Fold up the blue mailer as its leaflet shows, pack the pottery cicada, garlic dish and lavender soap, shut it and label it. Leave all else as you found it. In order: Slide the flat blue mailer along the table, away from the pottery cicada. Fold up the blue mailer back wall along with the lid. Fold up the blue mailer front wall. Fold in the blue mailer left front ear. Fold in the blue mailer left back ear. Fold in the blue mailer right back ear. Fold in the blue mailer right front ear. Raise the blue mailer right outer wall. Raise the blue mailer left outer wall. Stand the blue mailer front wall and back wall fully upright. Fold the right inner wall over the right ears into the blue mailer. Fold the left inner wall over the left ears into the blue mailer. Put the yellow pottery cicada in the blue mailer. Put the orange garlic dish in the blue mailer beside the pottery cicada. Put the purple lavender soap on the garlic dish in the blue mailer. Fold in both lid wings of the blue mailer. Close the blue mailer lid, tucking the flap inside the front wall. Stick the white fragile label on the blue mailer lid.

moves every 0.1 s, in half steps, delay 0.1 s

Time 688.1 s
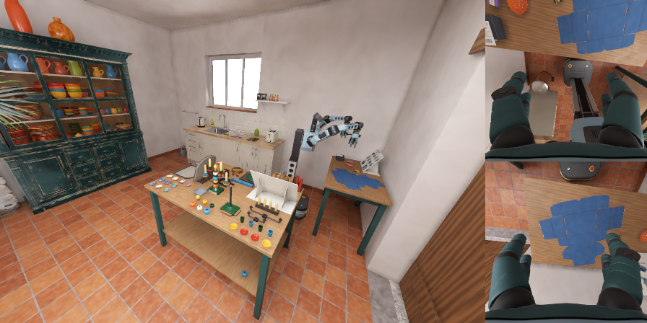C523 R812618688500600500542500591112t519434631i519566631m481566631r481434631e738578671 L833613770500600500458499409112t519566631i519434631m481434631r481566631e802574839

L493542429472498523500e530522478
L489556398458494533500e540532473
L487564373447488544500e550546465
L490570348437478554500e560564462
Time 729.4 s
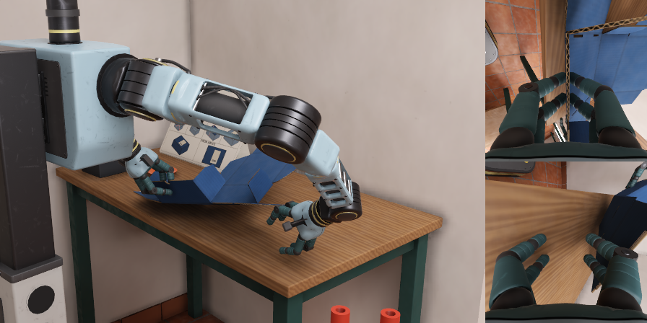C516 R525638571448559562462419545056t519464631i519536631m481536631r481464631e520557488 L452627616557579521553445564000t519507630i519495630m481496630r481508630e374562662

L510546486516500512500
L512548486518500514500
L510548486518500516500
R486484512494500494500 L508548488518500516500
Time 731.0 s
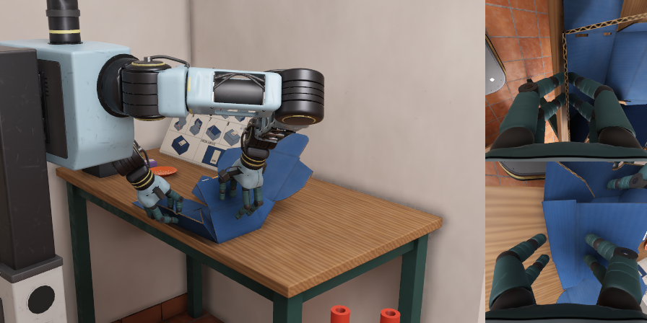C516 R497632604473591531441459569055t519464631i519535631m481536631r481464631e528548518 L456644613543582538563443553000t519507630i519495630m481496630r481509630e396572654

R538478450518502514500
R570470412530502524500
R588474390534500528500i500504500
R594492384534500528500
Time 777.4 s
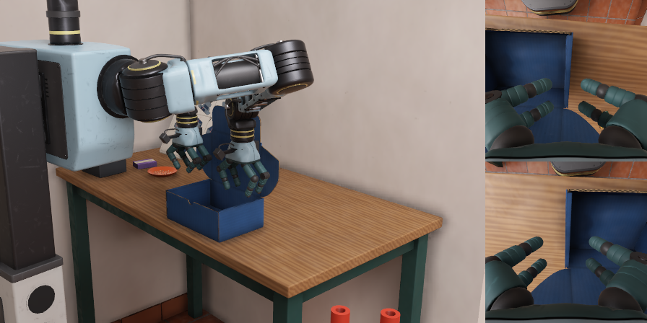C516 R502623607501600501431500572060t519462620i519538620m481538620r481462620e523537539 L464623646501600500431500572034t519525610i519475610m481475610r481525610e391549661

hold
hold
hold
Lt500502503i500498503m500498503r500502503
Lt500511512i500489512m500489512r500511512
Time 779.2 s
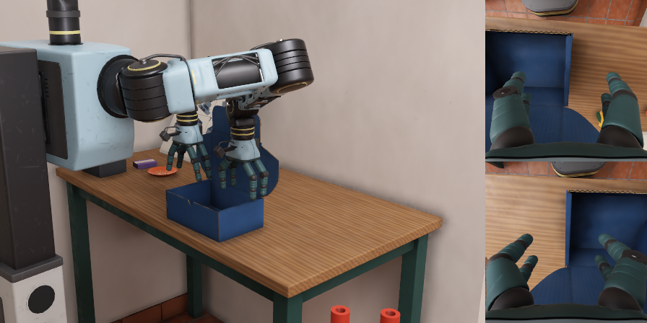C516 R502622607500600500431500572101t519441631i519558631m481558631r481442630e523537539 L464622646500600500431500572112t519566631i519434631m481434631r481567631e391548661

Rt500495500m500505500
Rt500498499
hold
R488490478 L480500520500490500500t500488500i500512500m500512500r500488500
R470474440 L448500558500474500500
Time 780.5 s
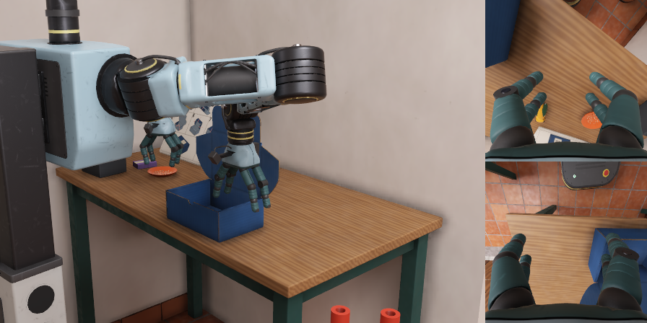C516 R502617570500600501431499572112t519434631i519566631m481566631r481434631e525538501 L440624681500600499404501529064t519541631i519460632m481462632r481539632e369548664

R506500466496500500500 L484572582502470500500
L492598548
L498592522
L500560504504498500500
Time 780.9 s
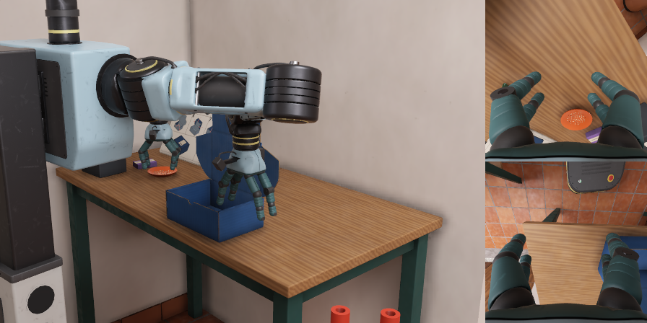C516 R504617561500600500431500572112t519434631i519566631m481566631r481434631e522542489 L437635697500600498400500510072t519544631i519456631m481456631r481544631e374554664

hold
hold
hold
hold
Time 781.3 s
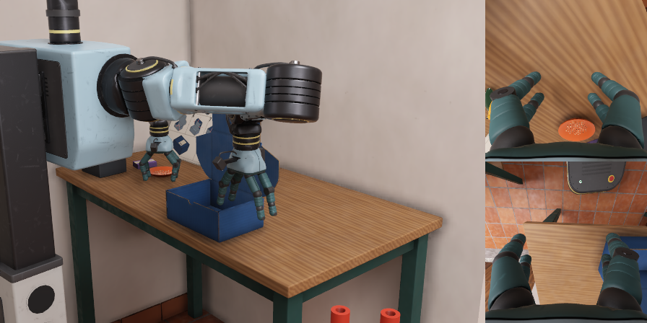C516 R504617561500600500431500572112t519434631i519566631m481566631r481434631e522542489 L437643698500600500400500509072t519544631i519456631m481456631r481544631e376557663

hold
hold
B501503496
B505511484
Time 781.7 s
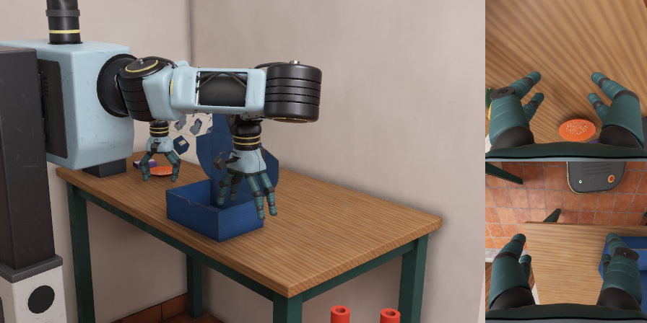C516 R504617561500600500431500572112t519434631i519566631m481566631r481434631e522542489 L437643698500600500400500509072t519544631i519456631m481456631r481544631e376557663

B510522467
B515532452
B519539441
B521543435
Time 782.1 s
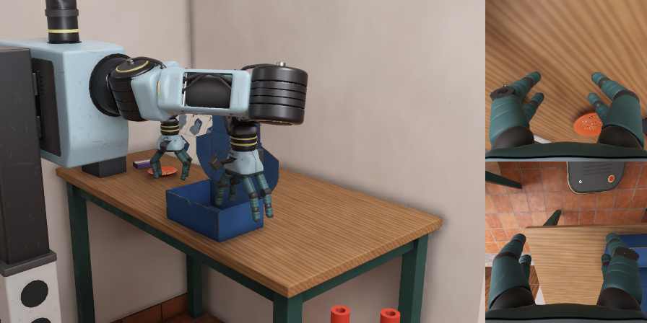C516 R502617560500600500438500578112t519434631i519566631m481566631r481434631e513542488 L448642702500600500402500518072t519544631i519456631m481456631r481544631e383558674

B521544435
B519540440
L498496496500500500500 B516533449
B512524463
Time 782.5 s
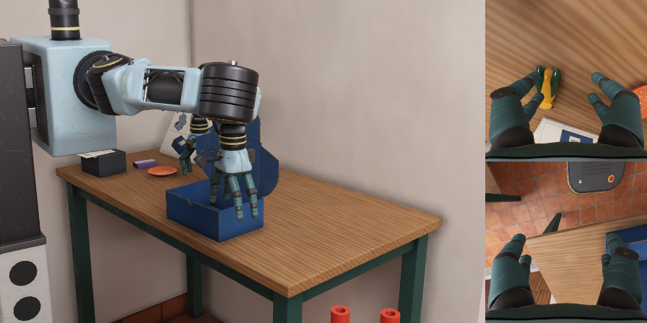C516 R496617561500600499454500589112t519434631i519566631m481566631r481434631e494542487 L470643711500600500407500536072t519544631i519456631m481456631r481544631e402557694

L500496494 B506514480
hold
hold
hold
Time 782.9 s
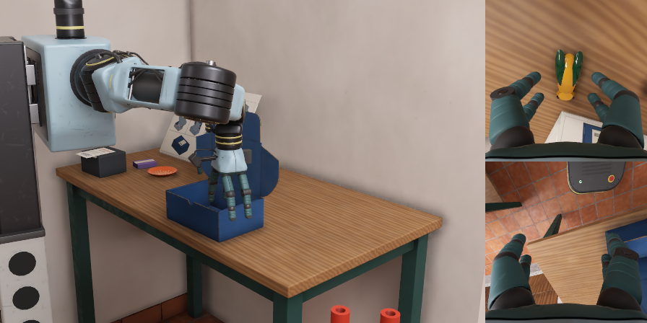C516 R494617562500600499460500592112t519434631i519566631m481566631r481434631e486542487 L479643713499600500410500543072t519544631i519456631m481456631r481544631e410557701

hold
hold
hold
hold
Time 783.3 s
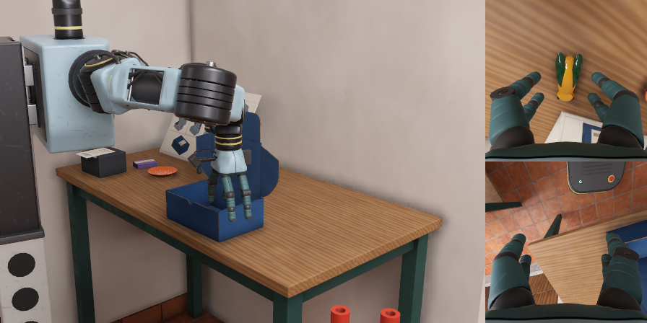C516 R494617561500600500460500592112t519434631i519566631m481566631r481434631e486542487 L479643712500600500410500543072t519544631i519456631m481456631r481544631e409558701

hold
hold
hold
hold
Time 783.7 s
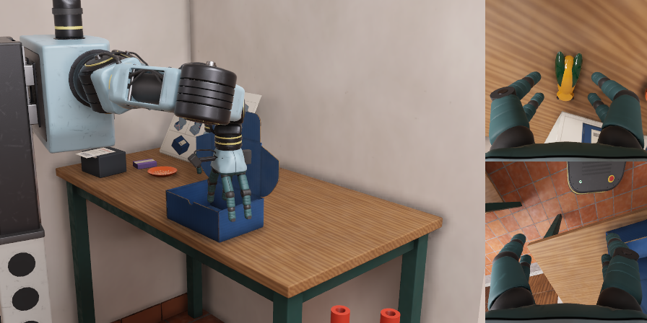C516 R494617561500600500460500592112t519434631i519566631m481566631r481434631e486542487 L479643712500600500410500543072t519544631i519456631m481456631r481544631e409557701

L498520502500508500500
L496540504500514500500
L496546504500514500500
L496538502
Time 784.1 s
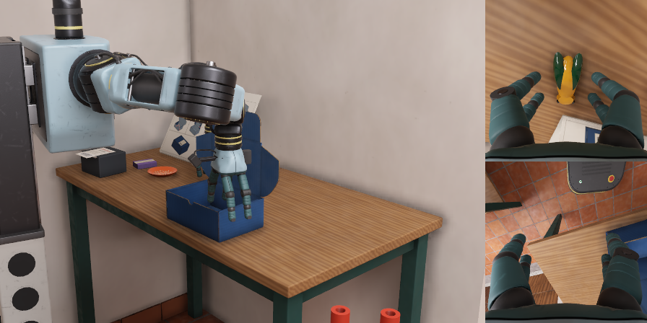C516 R494617561500600500460500592112t519434631i519566631m481566631r481434631e486542488 L479647713499600500412500547072t519544631i519456631m481456631r481544631e410559700

L498524500
hold
hold
hold
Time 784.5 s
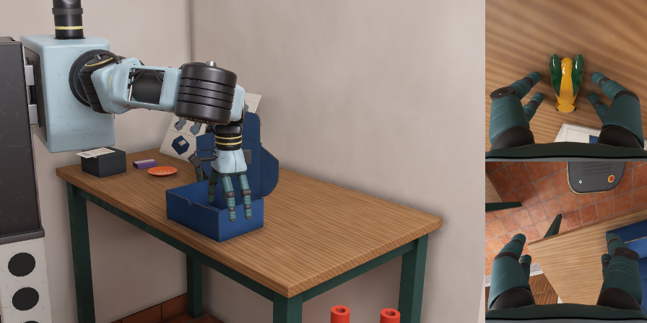C516 R494617561500600500460500592112t519434631i519566631m481566631r481434631e486542488 L479651713500600500413500549072t519544631i519456631m481456631r481544631e412562699

hold
hold
hold
L496498498
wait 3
Lt500496500i500505500m500505500r500495500
hold
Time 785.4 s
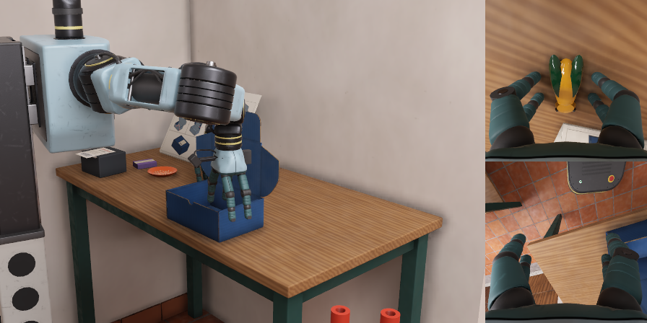C516 R494617561500600500460500592112t519434631i519566631m481566631r481434631e486542488 L479651713500600500413500549072t519544631i519456631m481456631r481544631e411562699

Lt500496500i500505500m500505500
Lt500495500i500505500m500505500r500495500
Li500505500m500505500r500495500
Lt500495500i500505500m500505500r500495500
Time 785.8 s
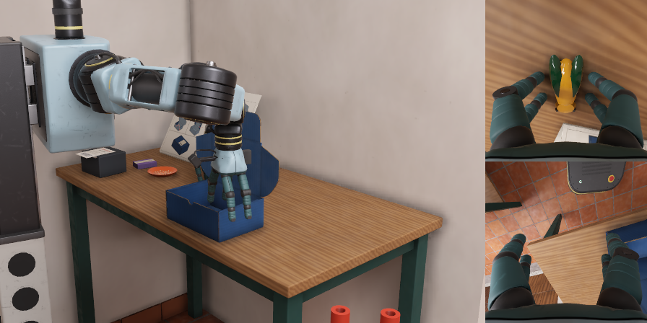C516 R494617561500600500460500592112t519434631i519566631m481566631r481434631e486542488 L479651713500600500413500549061t519538631i519462631m481462631r481538631e411562699

Lt500495500i500505500m500505500r500495500
Lt500495500i500505500m500505500r500495500
Lt500495500i500505500m500505500r500495500
Lt500495500i500505500m500505500r500495500
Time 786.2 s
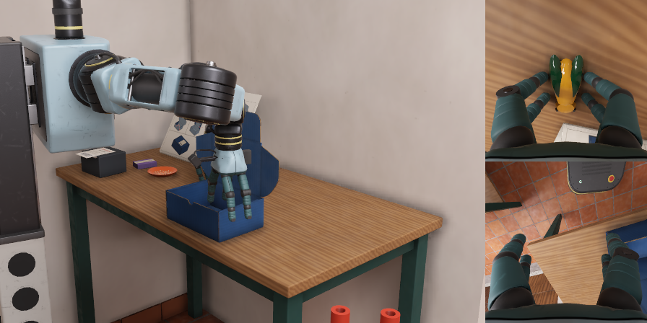C516 R494617561500600500460500592112t519434631i519566631m481566631r481434631e486542488 L479651713500600500413500549050t519533631i519467631m481467631r481533631e411562699

Lt500495500i500505500m500505500r500495500
Lt500495500i500505500m500505500r500495500
Lt500500499i500501500m500505500r500494500
Lm500505500r500494500
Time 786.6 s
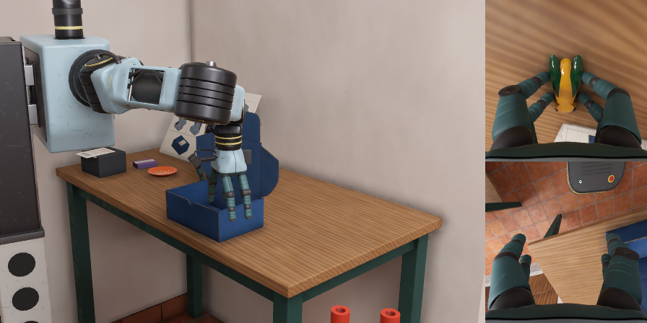C516 R494617561500600500460500592112t519434631i519566631m481566631r481434631e486542488 L479651713500600500413500549044t519529632i519469631m481472631r481528631e411562699

Lm500505500r500494500
Lm500505500r500494500
Lt500500501m500505500r500494500
Lt500498500i500505499m500504499r500495499
Lt500492499i500513497m500511496r500488496
Lt500487497i500520495m500519493r500481492
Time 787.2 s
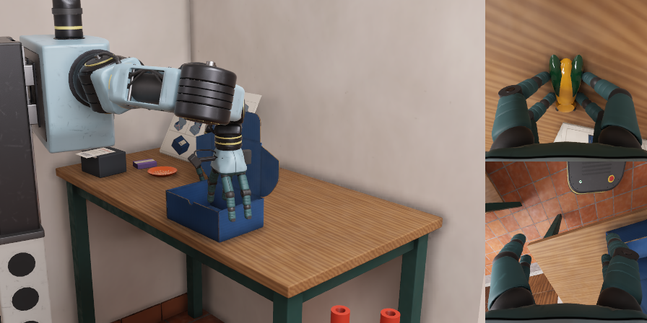C516 R494617561500600500460500592112t519434631i519566631m481566631r481434631e486542488 L479651713499600500413500549044t519530631i519470631m481477631r481523632e411562699

Lt500487497i500520495m500520493r500479492
L498498500
L498496500
L498486500
L498472498
L498454498
